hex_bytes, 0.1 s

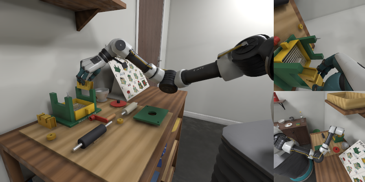R -244 145 610, -52 81 27, -51 -4 -86, 18, tips 14 31 124, 23 64 125, 6 64 126, -10 43 56, -22 42 50. Base. Camera 303, 1 29 96, 100 -2 0

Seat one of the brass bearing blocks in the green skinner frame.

81B8168208787ED7A9F7C800800800800800800800800800800800800800800800800800800
